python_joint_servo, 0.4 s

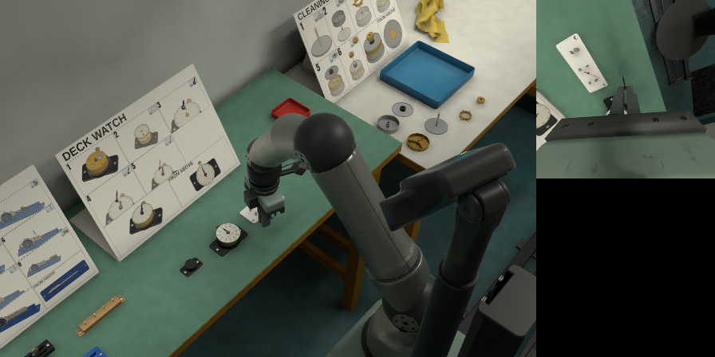R joints -19 28 -31 120 23 38 82, 468 -50 923, 0 0 -100, -94 33 0, 5. Torso joints 538. Camera -234 702 2218, 45 -49 -74, -74 -67 0
arm.servo_j([-0.337, 0.484, -0.541, 2.097, 0.407, 0.660, 1.430])
arm.gripper.move(0.005)
torso.move(0.538)

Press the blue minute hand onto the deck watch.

arm.servo_j([-0.234, 0.467, -0.344, 2.039, 0.249, 0.677, 0.844])
arm.gripper.move(0.001)
